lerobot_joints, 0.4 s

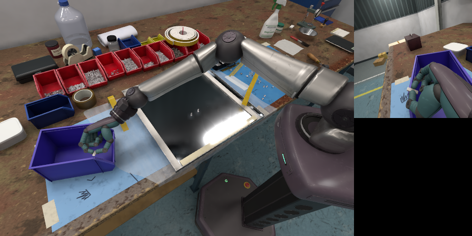R joints 35 91 61 65 12 25 -42, 717 141 129, -8 80 -60, 97 19 12, 0, tips 18 35 106, 19 54 108, 7 43 67, -10 41 60, -21 41 54. Torso joints 878. Camera 431 361 680, 7 -62 -78, -98 -19 6
{"j1.pos": 34.9, "j2.pos": 91.3, "j3.pos": 61.4, "j4.pos": 65.0, "j5.pos": 11.5, "j6.pos": 25.1, "j7.pos": -41.8, "grip.pos": 0, "thumb_x.pos": 17.8, "thumb_y.pos": 35.2, "thumb_z.pos": 105.6, "index_x.pos": 19.0, "index_y.pos": 54.3, "index_z.pos": 107.9, "middle_x.pos": 6.7, "middle_y.pos": 43.5, "middle_z.pos": 67.2, "ring_x.pos": -10.3, "ring_y.pos": 41.0, "ring_z.pos": 60.0, "little_x.pos": -21.5, "little_y.pos": 40.6, "little_z.pos": 54.5, "t1.pos": 877.9}

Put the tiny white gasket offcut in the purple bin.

{"j1.pos": 24.8, "j2.pos": 95.6, "j3.pos": 68.9, "j4.pos": 55.3, "j5.pos": 7.8, "j6.pos": 0.4, "j7.pos": -50.3, "grip.pos": 0, "thumb_x.pos": 17.8, "thumb_y.pos": 38.7, "thumb_z.pos": 104.6, "index_x.pos": 19.8, "index_y.pos": 50.4, "index_z.pos": 105.8, "middle_x.pos": 6.7, "middle_y.pos": 44.5, "middle_z.pos": 65.7, "ring_x.pos": -10.3, "ring_y.pos": 42.4, "ring_z.pos": 57.6, "little_x.pos": -21.5, "little_y.pos": 40.6, "little_z.pos": 53.5, "t1.pos": 877.8}
